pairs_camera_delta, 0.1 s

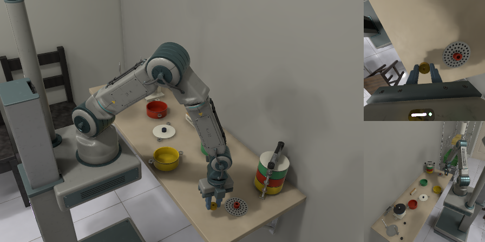R 112 299 1145, -4 82 57, 95 -15 28, 28. Base. Camera 957, 4 -82 -58

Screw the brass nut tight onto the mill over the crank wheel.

position x=-12 y=-46 z=+9 rotation rx=+0.3 ry=-5.3 rz=-3.7 grip=-10 | base forward=+0 left=+0 turn_left=+0.0
